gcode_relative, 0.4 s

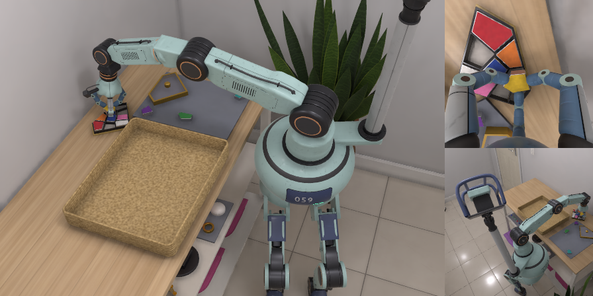R -327 -685 27, -2 -17 -99, -97 -22 6, 30, tips 0 -26 132, 19 12 132, -18 11 132. Base. Camera 1107 -228 1241, -71 -3 -71, 0 100 -4

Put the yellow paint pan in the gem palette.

G91 G1 X0.2 Y2.1 Z-4.7 A0.0 B0.0 C0.0 S15.4
